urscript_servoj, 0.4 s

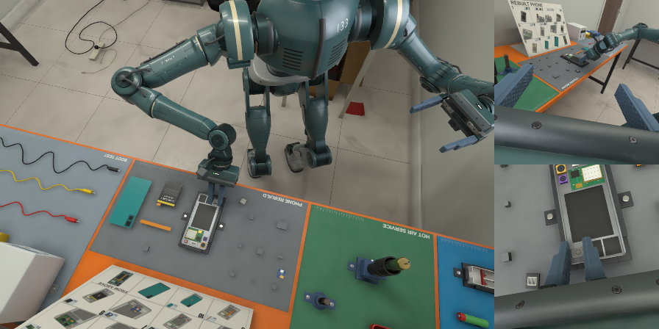R joints 54 76 -70 131 -144 79 85, 434 -352 35, 55 -26 -79, -43 -90 0, 17. L joints 26 47 1 108 -55 76 -49, 424 201 260, 13 -98 -12, -99 -13 -3, 110. Torso joints 293. Base. Camera 701 -282 797, -44 5 -90, 17 98 -2
servoj([0.9385, 1.3334, -1.2155, 2.2846, -2.5099, 1.3752, 1.4829]) # right
rq_move(215) # right
servoj([0.4607, 0.8242, 0.0219, 1.8921, -0.9528, 1.3316, -0.8566]) # left
rq_move(0) # left
set_torso([0.293])
set_base([0.000, 0.000, 0.0000])

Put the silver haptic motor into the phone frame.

servoj([0.9327, 1.3276, -1.2187, 2.2785, -2.5183, 1.3712, 1.4845]) # right
rq_move(224) # right
